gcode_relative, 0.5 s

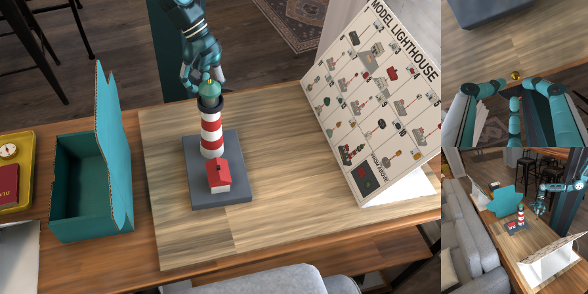R 82 -336 85, 0 1 -100, -94 35 0, 34, tips 0 -26 152, 22 13 152, -22 13 152. Base. Camera 343 -1026 792, -18 57 -80, 96 29 -1

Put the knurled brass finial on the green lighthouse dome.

G91 G1 X-0.4 Y0.4 Z-10.1 A0.0 B0.0 C0.0 S35.1
